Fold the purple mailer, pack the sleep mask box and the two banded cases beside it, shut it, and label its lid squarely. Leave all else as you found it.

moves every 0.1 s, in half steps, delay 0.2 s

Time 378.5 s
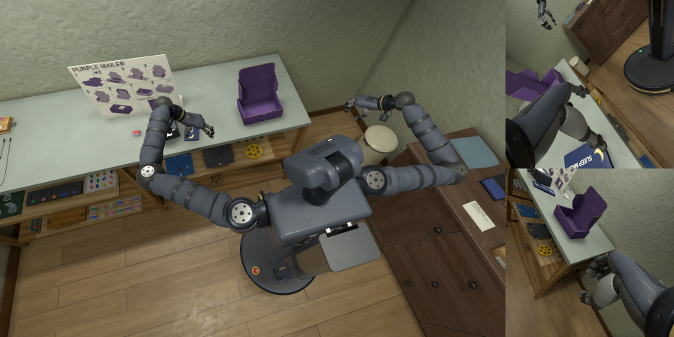C564 R621709426487598511424483563037t515521624i521573626m504573625r487573621l472575609e686686341 L442726407500600500400500494096t515512623i523394624m506394626r490459568l479461561e420678331

B554501511
R498500501 B553501512
B546500509
B535500505
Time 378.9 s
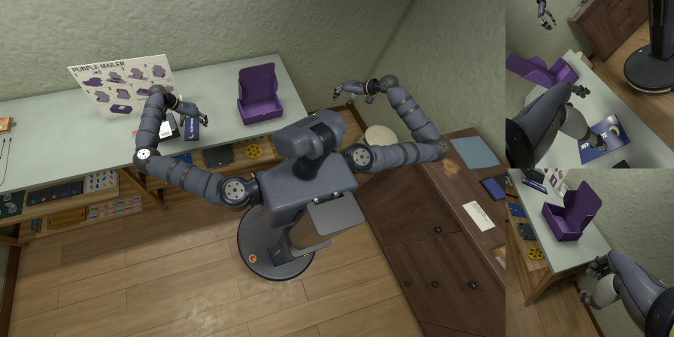C564 R611710450486599510422483560037t515521624i521573626m504573625r487573621l472575609e679686364 L432727425500600500400500490096t515512623i523394624m506394626r490460567l479461560e413678346

B520500504
hold
hold
hold
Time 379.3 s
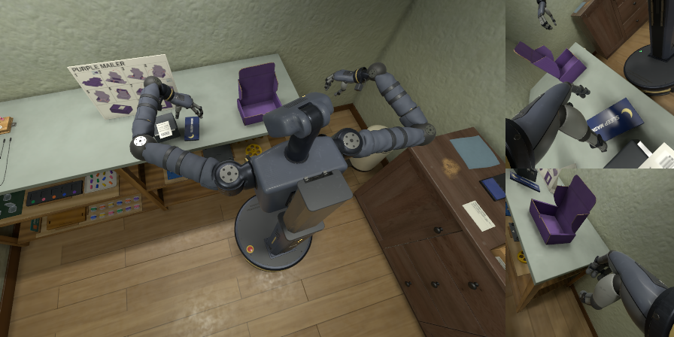C564 R604710464486599509421484559037t515521624i521573626m504573625r487573621l472575609e673686381 L427727436500600499401500489096t515512623i523394624m506394626r490460567l479461560e408678358

hold
hold
hold
hold
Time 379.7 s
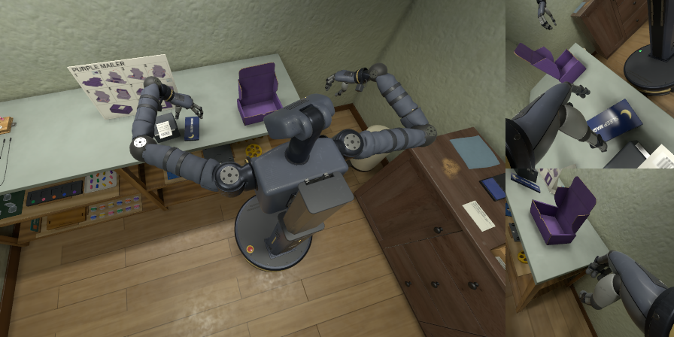C564 R605710463486599510421483559037t515521624i521573626m504573625r487573621l472575609e673686381 L427727435500600500401500489096t515512623i523394624m506394626r490460567l479461560e408678358

L497526499t500496501i500505501m500504500
L493554503500502500500t500495501
L491566504m500504500
L492562502500502500500t500495501i500502500m500501500r500500499
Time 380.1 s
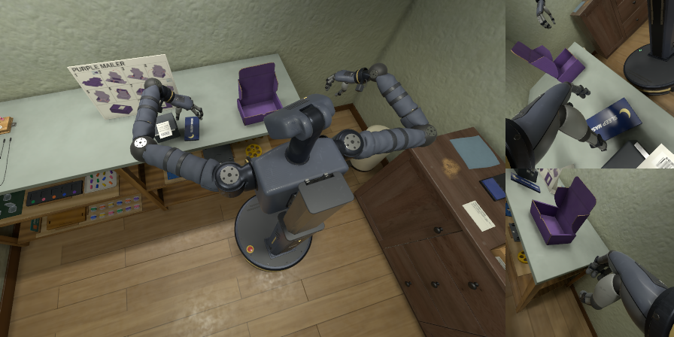C564 R605710463486599510421483559037t515521624i521573626m504573625r487573621l472575609e673686381 L427731434500600500401500489096t515510624i523398625m506396625r490460567l479461560e408679358

L497552499t500499500i501500500m500501500
L500542500i500499500
L500538500i500499500e502508504
L500534500t500501500
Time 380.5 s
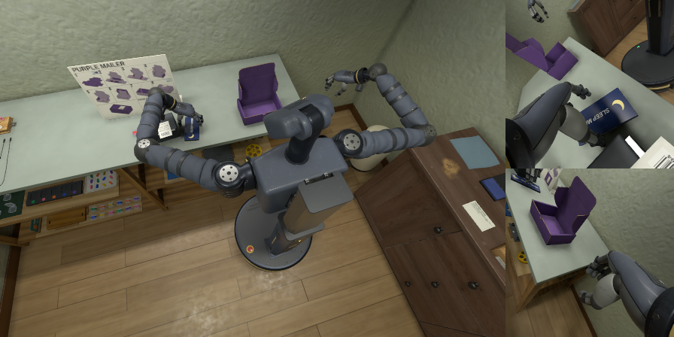C564 R605710463486599510421483559037t515521624i521573626m504573625r487573621l472575609e673686381 L425743435500600500400500490091t515506624i524400625m506399625r490460566l479461560e408684360

L500520500
hold
hold
hold
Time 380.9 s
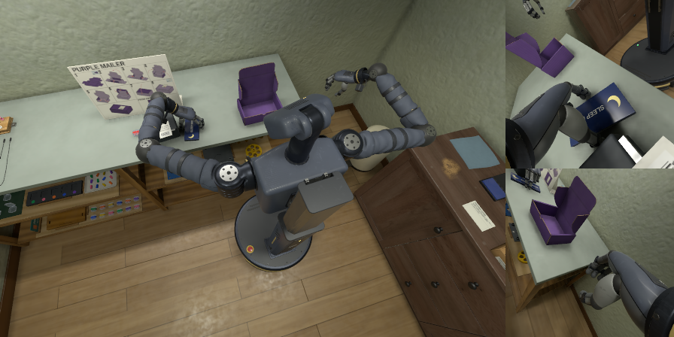C564 R605710463486599510421483559037t515521624i521573626m504573625r487573621l472575609e673686381 L425749435500600500400500490093t515507624i524399625m506399625r490460566l479461560e409686361

hold
Lt500495500i500504500m500504500
Lt500487500i500512500m500512500
Lt500488500i500512500m500512500
Lt500489500i500511500m500512500
Lt500497500i500500501m500500499
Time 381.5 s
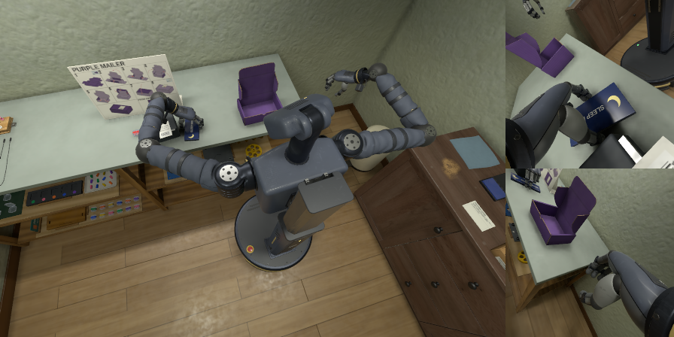C564 R605710463486599510421483559037t515521624i521573626m504573625r487573621l472575609e673686381 L425749435500600500400500490076t515498625i524408626m506407625r490460566l479461560e409686361

Lt501490501i500502501m500501500r500500498l500500498
Lt501483500i499505500m500504499r500500497
Lt501483500i499508500m500507500l501500497
Lt500484499i499510500m500510499r500500497
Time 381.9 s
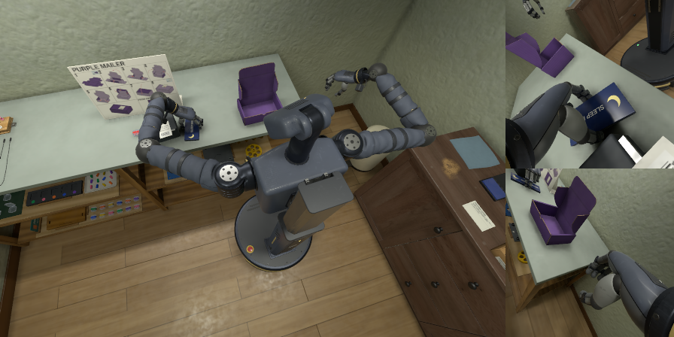C564 R605710463486599510421483559037t515521624i521573626m504573625r487573621l472575609e673686381 L425749435500600500400500490071t515495625i524409626m506409625r490460565l479461559e409686361

Lt500484499i500511500r500500497l501499497
L500500500r500500497
Lt501483499r500500497l500500498
Li499509500r500500497l500500498
hold
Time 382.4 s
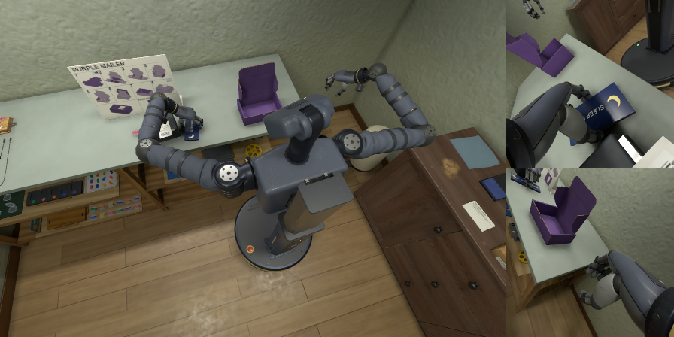C564 R605710463486599510421483559037t515521624i521573626m504573625r487573621l472575609e673686381 L425749435500600500400500490069t515495625i524411626m506410625r490460561l479460555e409686361

Lr499499498l500499498
hold
hold
Lr500499499l500499499
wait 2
L504472500r500498499
L508446503
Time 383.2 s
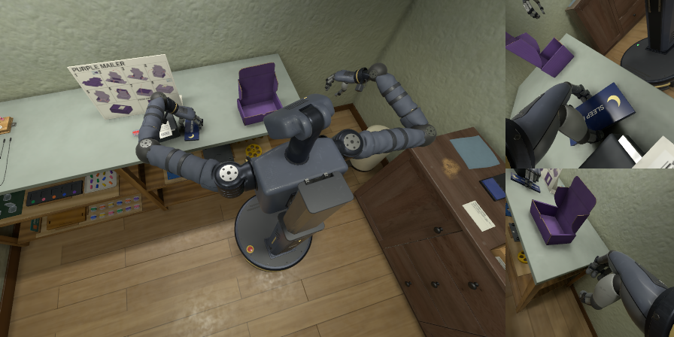C564 R605710463486599510421483559037t515521624i521573626m504573625r487573621l472575609e673686381 L425749435500600500400500490069t515495624i524411626m506410625r490458556l478458551e409686361

L513436505
L520442506500498500500
L535462512500486500500e499476494
L550484516500472500500e496482486
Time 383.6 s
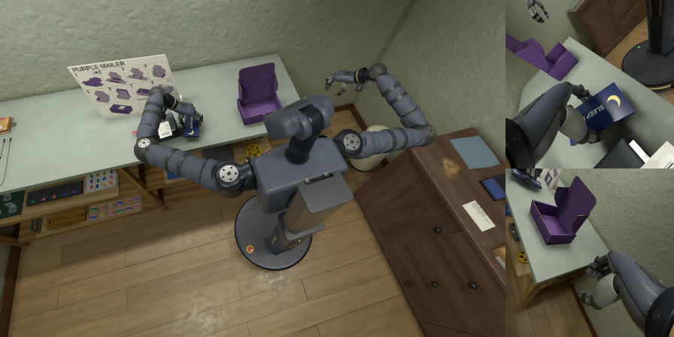C564 R605710463486599510421483559037t515521624i521573626m504573625r487573621l472575609e673686381 L427740435500600500400500490069t515495624i524411626m506410625r490457556l478458551e408683360

L562490515500464500500
L566490508500464500500
L570488502502464499500
L573488496502464499500
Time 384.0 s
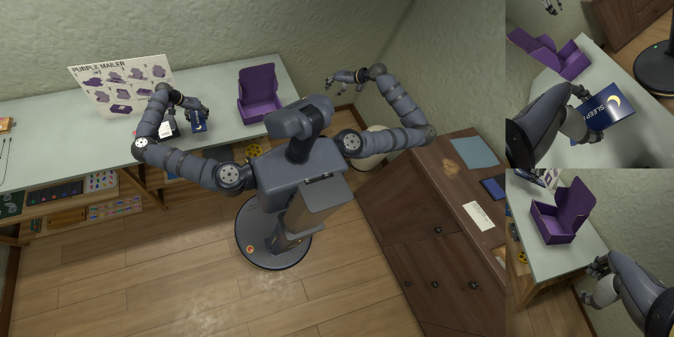C564 R605710463486599510421483559037t515521624i521573626m504573625r487573621l472575609e673686381 L437735439500600500404500473069t515495624i524411626m506410625r490457556l478458551e408680358

L576486493500464500500
L579484489499464498500e498474487
L580484486501464497500
L579484485500464500500
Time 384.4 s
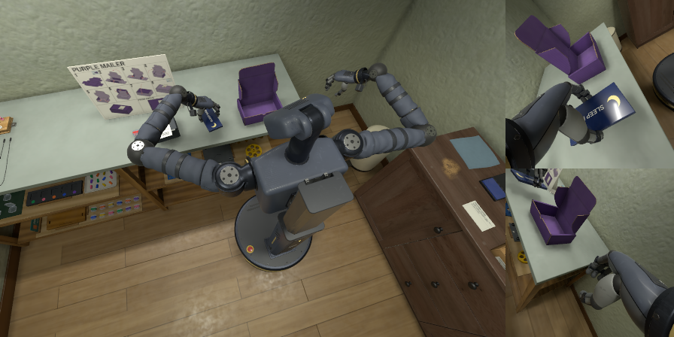C564 R605710463486599510421483559037t515521624i521573626m504573625r487573621l472575609e673686381 L453732438499600500415499448069t515495624i524411626m506410625r490457556l478458551e406677354

L579484485500464500500
L579484485500462500500
L580484486499462498500
L579484489499464498500
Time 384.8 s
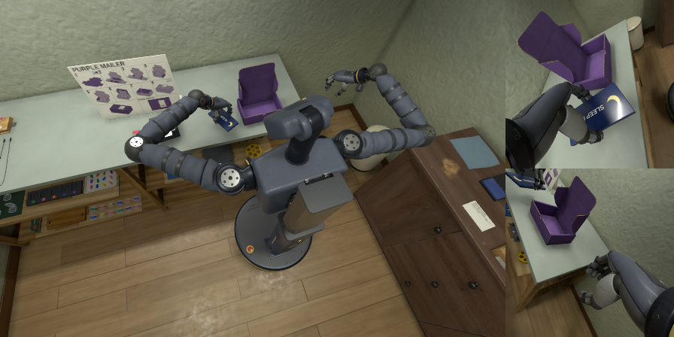C564 R605710463486599510421483559037t515521624i521573626m504573625r487573621l472575609e673687381 L470729435499600500432500427069t515495624i524411626m506410625r490457556l478458551e407671355

L577486494502464499500
L574488498502462499500
L570490502499462498500
L566492508499464498500e555470574
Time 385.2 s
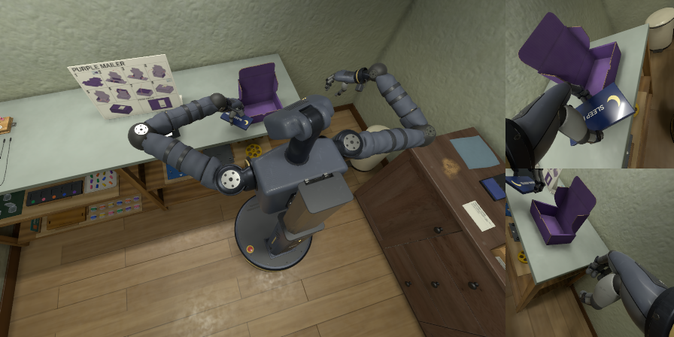C564 R605710463486599510421483559037t515521624i521573626m504573625r487573621l472575609e673687382 L488725433500600500454500411069t515495624i524411626m506410625r490457556l478458551e413664364

L564494518500464500500
L559498525500462500500
L552502535500462500500
L546502545500464500500
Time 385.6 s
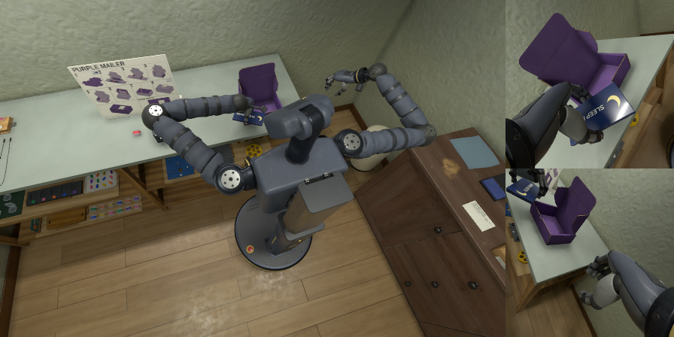C564 R605710463486599510421483559037t515521624i521573626m504573625r487573621l472575609e673686381 L502723435500600500480500402069t515495624i524411626m506410625r490457556l478458551e424658380

L540508556500464500500
L534512566500464500500e573500552
L525516581500464500500
L517516587502466499500
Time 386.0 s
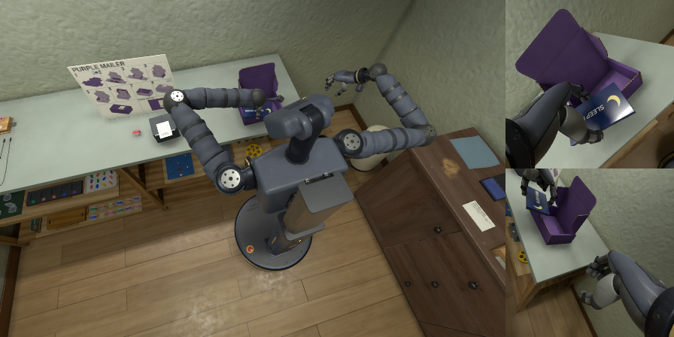C564 R605710463486599510421483559037t515521624i521573626m504573625r487573621l472575609e673686381 L513724445500600500508500400069t515495624i524411626m506410625r490457556l478458551e440657394

L509512556502480499500
L502504519
hold
hold
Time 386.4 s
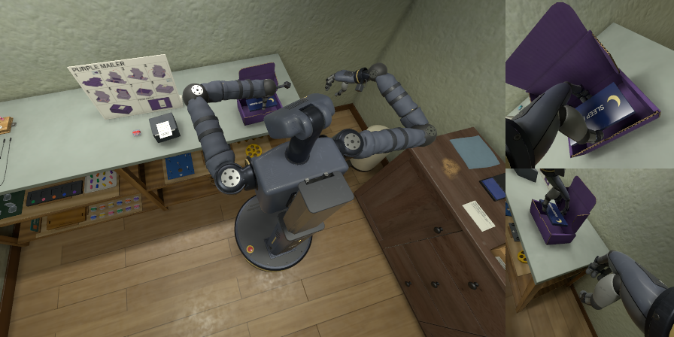C564 R605710463486599510421483559037t515521624i521573626m504573625r487573621l472575609e673686381 L517728461500600500530499405069t515495624i524411626m506410625r490457556l478458551e453660403

hold
hold
L495532509
L494566516
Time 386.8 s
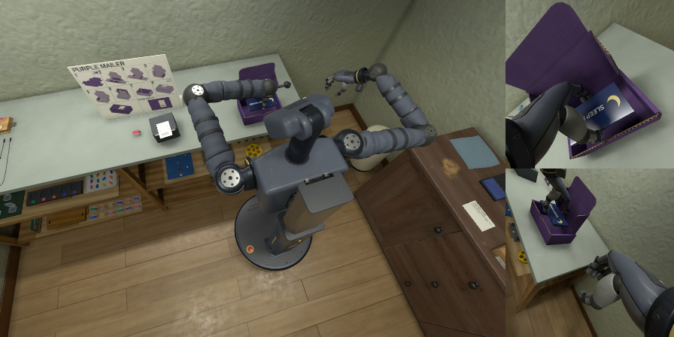C564 R605710463486599510421483559037t515521624i521573626m504573625r487573621l472575609e673686381 L517728461500600500530500405069t515495624i524411626m506410625r490457556l478458551e453660403

L495580513e511540515
L498576505
L500558500
L501536497
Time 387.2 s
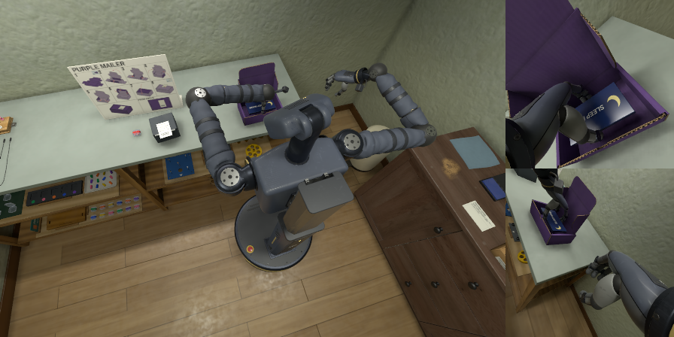C564 R605710463486599510421483559037t515521624i521573626m504573625r487573621l472575609e673686381 L516739463500600500530500405069t515495624i524411626m506410625r490457556l478458551e454666405

L499516498t502483499m499508500
hold
hold
hold
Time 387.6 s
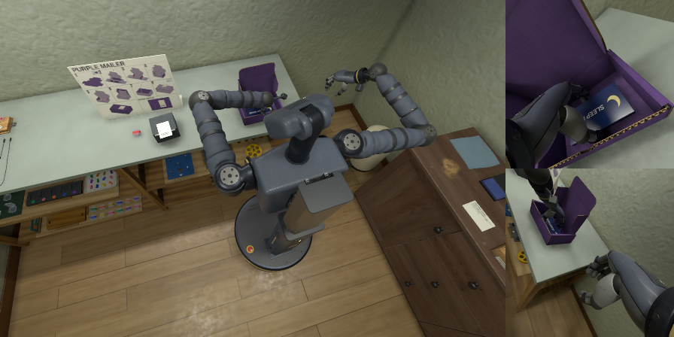C564 R605710463486599510421483559037t515521624i521573626m504573625r487573621l472575609e673686381 L516748463500600500530500405069t515495624i524411626m506410625r490457556l478458551e455672406

Lt500491500i500504500m500504500
Lt499500500i501500500m501500500
Lt500501500i500499500m500498500
Lt500502500i500497500m500497500
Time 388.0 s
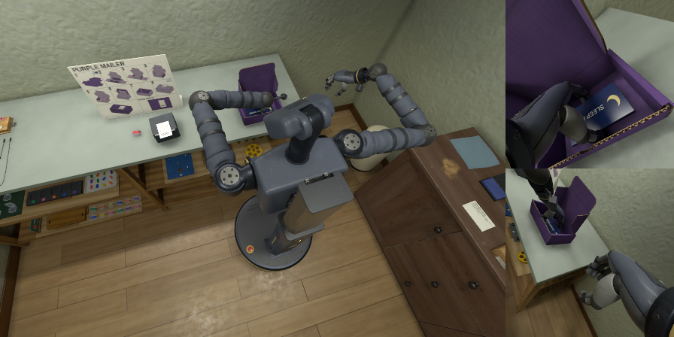C564 R605710463486599510421483559037t515521624i521573626m504573625r487573621l472575609e673686381 L516748463500600500530500405070t516495624i523410625m506410626r490457556l478458551e455672406

Lt500503500i499496500m499496500
Lt500505500i500496500m500496500r500501502l500501501
Lt500504500i500498500m500498500r500504504l500500503
Lt500502500r500501505l500501503
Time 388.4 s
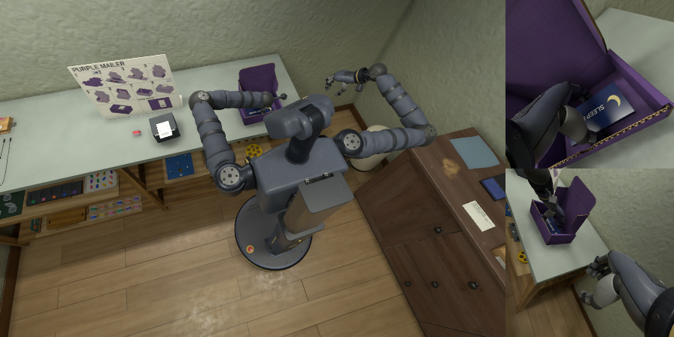C564 R605710463486599510421483559037t515521624i521573626m504573625r487573621l472575609e673686381 L516748463500600500530500405077t515499624i523406625m506406625r490457556l478458551e455672406

Lr500501503l501502506
Lr500499504
L500498500506500504500r500500504l500500503
L501492497519500507500l500500502
